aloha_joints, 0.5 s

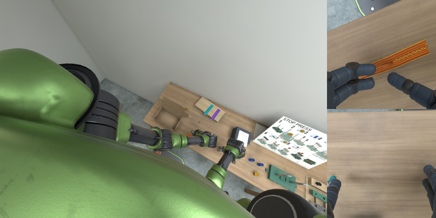R joints 18 -8 89 -41 -69 -99, 388 -393 46, 0 -1 -100, -4 100 -1, 126, tips 0 -75 145, 12 74 147, -12 74 147. L joints -57 20 51 -33 -91 -55, 377 -127 30, 1 -4 -100, 46 89 -4, 16, tips 0 17 130, 12 -16 130, -12 -16 131. Torso joints 796. Base. Camera 87 27 981, 38 21 -90, 48 -88 0
[-0.991, 0.353, 0.899, -0.577, -1.594, -0.957, 0.13, 0.000, 0.017, 0.130, 0.012, -0.016, 0.130, -0.012, -0.016, 0.131, 0.312, -0.138, 1.545, -0.713, -1.212, -1.733, 1.00, 0.000, -0.075, 0.145, 0.012, 0.074, 0.147, -0.012, 0.074, 0.147, 0.796, 0.000, 0.000, 0.000]

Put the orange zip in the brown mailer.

[-1.027, 0.327, 0.915, -0.697, -1.424, -1.239, 0.13, 0.000, 0.017, 0.130, 0.012, -0.016, 0.130, -0.012, -0.016, 0.130, 0.312, -0.138, 1.545, -0.713, -1.212, -1.733, 1.00, 0.000, -0.076, 0.146, 0.012, 0.074, 0.147, -0.012, 0.074, 0.147, 0.796, 0.000, 0.000, 0.000]
